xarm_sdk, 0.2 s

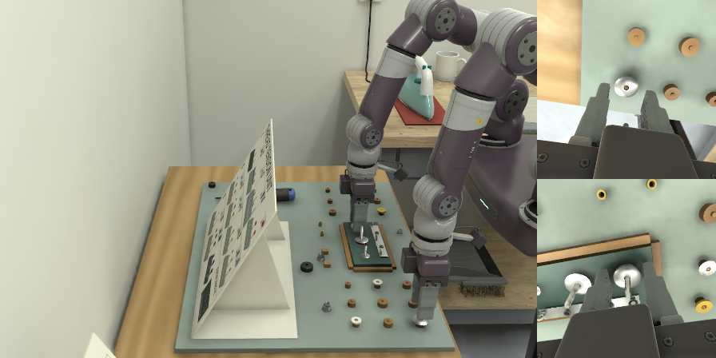R 389 -51 45, 0 0 -100, 1 -100 0, 37. L 314 276 60, 0 0 -100, 0 -100 0, 37. Base. Camera 604 1219 781, -1 -90 -44, -100 1 0
right.set_servo_cartesian([388.8, -51.1, 45.0, 179.9, -0.1, 0.7])
right.set_gripper_position(332)
left.set_servo_cartesian([313.7, 276.1, 59.6, -179.8, -0.1, -0.1])
left.set_gripper_position(337)
base.move(0.0, 0.0, 0.0)

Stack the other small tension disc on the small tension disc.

right.set_servo_cartesian([388.9, -51.1, 51.2, 179.9, -0.1, 0.7])
left.set_servo_cartesian([314.0, 276.1, 59.5, -179.8, -0.1, -0.1])
base.move(0.0, -0.1, 0.0)
